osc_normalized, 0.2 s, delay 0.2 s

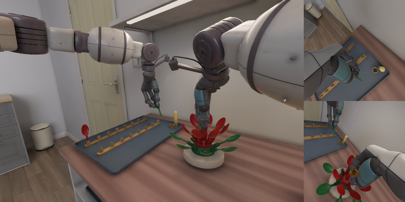R 785 51 141, 0 0 -100, 89 46 0, 18, tips 21 39 153, 34 77 155, 9 76 154. L 879 341 140, -8 -47 -88, -14 -87 48, 0, tips 21 -50 152, 33 -63 154, 7 -63 153. Base. Camera 348 -147 323, 70 68 -23, 68 -73 -7

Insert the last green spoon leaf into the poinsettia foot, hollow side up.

[0.000, 0.000, -0.045, 0.000, 0.000, 0.000, 0.96, -0.002, -0.007, 0.003, 0.003, 0.007, 0.003, 0.000, 0.000, 0.000, -0.094, -0.294, -0.081, -0.227, 0.010, -0.094, 1.00, 0.000, 0.000, 0.000, 0.000, 0.000, 0.000, 0.000, 0.000, 0.000, 0.000, 0.000, 0.000]
